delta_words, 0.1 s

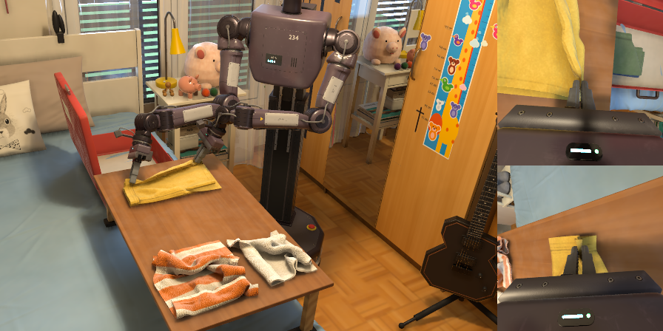R -343 945 1524, -16 78 -60, -41 50 76, 6. L -132 954 1715, -48 87 -9, -47 -17 87, 3. Base. Camera 1751, 3 49 87, 100 -6 0

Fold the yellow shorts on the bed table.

R left 2 up 3 away 2 tipaway 0 open 39 L left 2 away 4 tipaway 0 open 40 B500500500
